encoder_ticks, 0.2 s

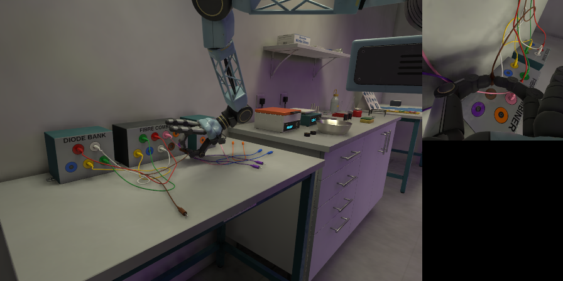R joints -17 79 -40 102 -56 -87 11, 776 26 53, 48 69 -55, 6 60 80, 4, tips 0 -15 159, 30 125 156, 0 12 161, -30 126 155. Torso joints 709. Camera 68 702 330, 62 -74 -24, -76 -65 2
1858,2951,1589,3204,1414,1058,2168,4,0,-15,159,30,125,156,0,12,161,-30,126,155,709

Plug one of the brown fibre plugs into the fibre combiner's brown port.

1868,2956,1589,3180,1398,1052,2183,0,0,-3,151,30,126,156,0,-6,150,-30,126,156,709
